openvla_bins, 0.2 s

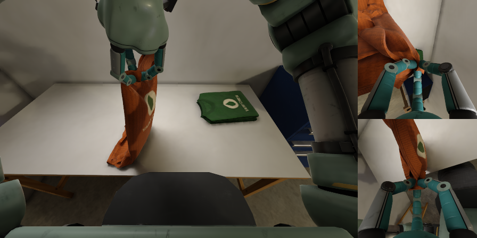R -94 -95 265, -31 39 87, 48 85 -21, 5, tips 0 -12 145, 8 3 142, -10 5 143. L -97 -264 415, 16 25 95, -49 -82 30, 3, tips 0 10 144, 8 -4 143, -7 -4 143. Base. Head 0 48. Camera 1389, 0 -67 -75

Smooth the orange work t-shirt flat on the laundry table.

130 117 117 133 125 131 11 128 128 128 128 128 128 128 128 128 131 117 116 133 129 128 17 128 128 128 128 128 128 128 128 128 128 128 128 128 128
